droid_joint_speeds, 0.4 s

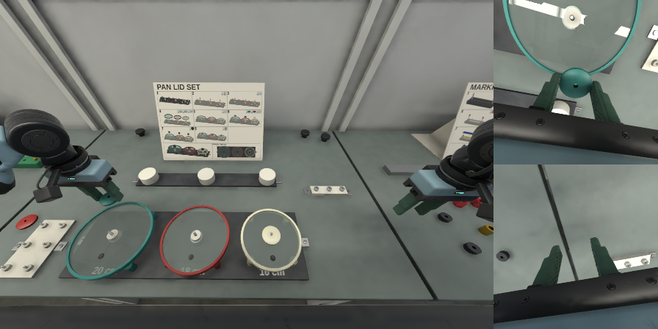R joints 107 83 -80 122 -89 94 -140, 382 -406 126, 0 0 -100, 1 100 0, 44. L joints 105 73 -79 115 88 -93 41, 431 380 111, 1 0 -100, 1 100 0, 46. Torso joints 433. Base. Head 0 46. Camera 180 0 495, 70 0 -72, 0 -100 0

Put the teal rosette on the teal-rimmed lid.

[0.00, 0.00, 0.00, 0.00, 0.00, 0.00, 0.00, 0.60, -0.15, 0.30, 0.01, 0.66, -0.04, 0.11, 0.36, 0.67, 0.000, 0.000, 0.000, 0.000, 0.00, 0.00]
